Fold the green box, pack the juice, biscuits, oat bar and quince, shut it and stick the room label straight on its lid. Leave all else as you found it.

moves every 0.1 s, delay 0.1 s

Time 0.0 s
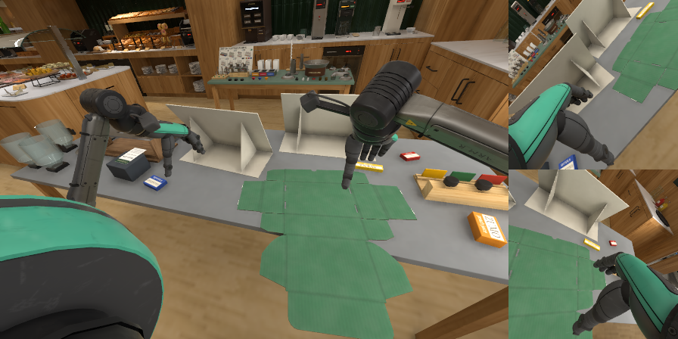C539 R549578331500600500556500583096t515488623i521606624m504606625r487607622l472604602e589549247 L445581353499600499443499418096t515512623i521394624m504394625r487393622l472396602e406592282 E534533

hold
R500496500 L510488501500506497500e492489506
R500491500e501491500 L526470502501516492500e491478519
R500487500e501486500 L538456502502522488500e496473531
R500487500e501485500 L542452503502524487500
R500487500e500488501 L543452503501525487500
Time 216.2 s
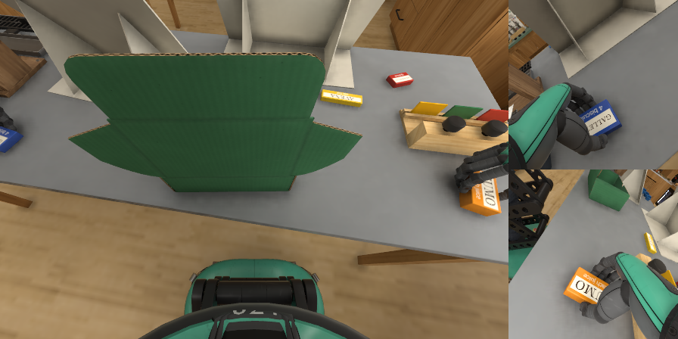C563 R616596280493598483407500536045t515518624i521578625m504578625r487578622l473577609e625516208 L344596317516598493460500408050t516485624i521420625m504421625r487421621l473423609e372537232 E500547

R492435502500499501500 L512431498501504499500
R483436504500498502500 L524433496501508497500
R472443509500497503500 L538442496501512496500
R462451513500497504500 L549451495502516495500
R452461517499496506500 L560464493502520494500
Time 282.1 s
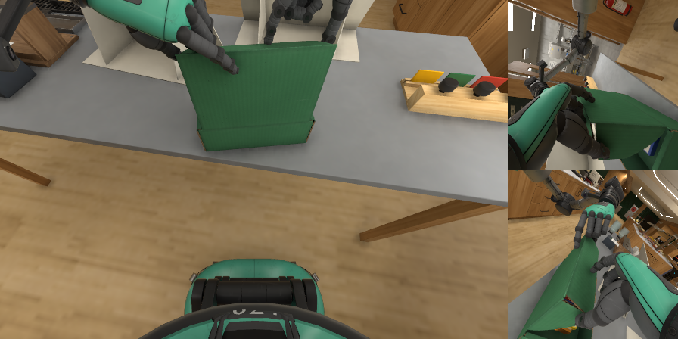C563 R516548326473596497404473495049t515499624i523591626m506535572r490534566l480535559e597550276 L481549314535583542410518539051t511501625i521406626m506464572r491467566l480465559e395564263 E500547

Li500501499
Li500502499
Li499502499
Li499502500
L501499500i499502501
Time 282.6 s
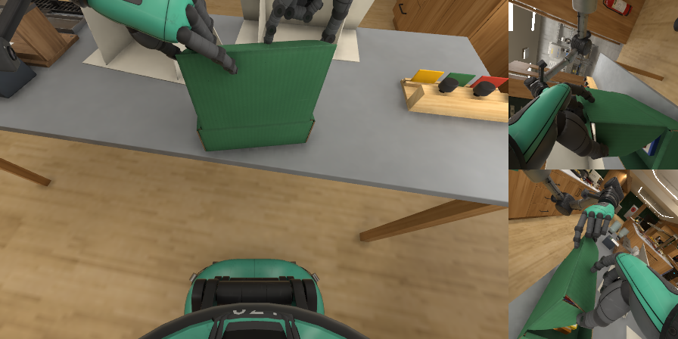C563 R516548326473596497404472496048t514500624i522591626m506535572r490534566l480535559e597550276 L481549314535583542410518539049t511500624i521407624m506464572r491467566l480465559e395564263 E500547

Li499502502
Li499503502
Li499502502
Li499500500
hold
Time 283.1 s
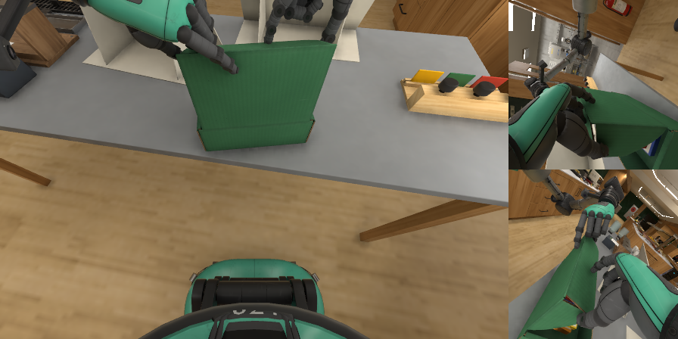C563 R516548326473596497404473496048t513500624i522591626m506535572r490534566l480535559e597550276 L481549314536583542410518540049t511500624i521408627m506464572r491467566l480465559e395564264 E500547

R500502502497506498500 L502501504499494499500
R501505507492515495500 L503502509497486496500
R500508512489516494500 L503503514495485494500
R499510515490510496500 L500504517496490494500
R498512517492504497500 L499507519497494494500i500499499
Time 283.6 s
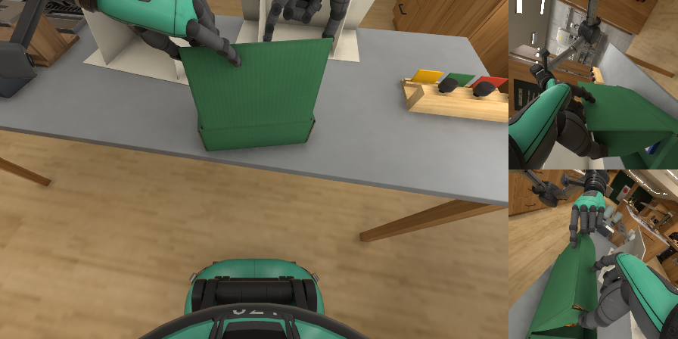C563 R516551331477597489404479515048t511501624i523592626m506535572r490534566l480535559e596548277 L482550319534584543406526524049t510500624i522408626m506464572r491467566l480465559e395566262 E500547

R498513518492502497500 L498509519497495494500i498498498m499500500
R497514517492502496500 L498511518496495495500i495497498
R497515517492502496500 L498513518495495495500i492500498m500501500
R497516516493501496500 L498515517494495496500i492504500m501502500
R498517515493501496500 L498516516493495496500i492510502m502503501
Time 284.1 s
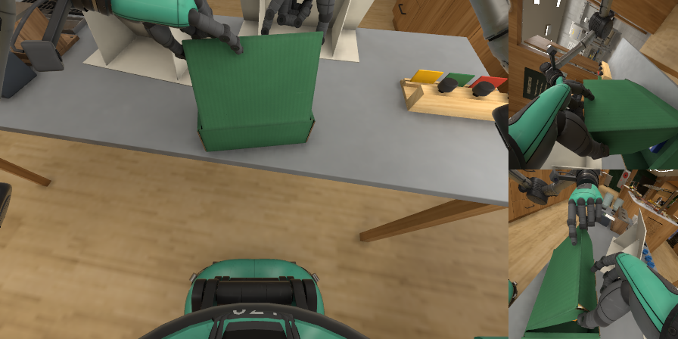C563 R515557339481595476403486521048t512501624i522593626m506535572r490534566l480535559e588547282 L481553327539584538408536516052t512501624i521402623m505464571r491467566l480465559e397568263 E500547

R498517513493501496500 L498517515493494496500i493508502m503503502
R498516512493501496500 L498517515493494497500
R498512508495500497500 L499514511494495498500
Li508503501m498496501
Li508506501m496494501
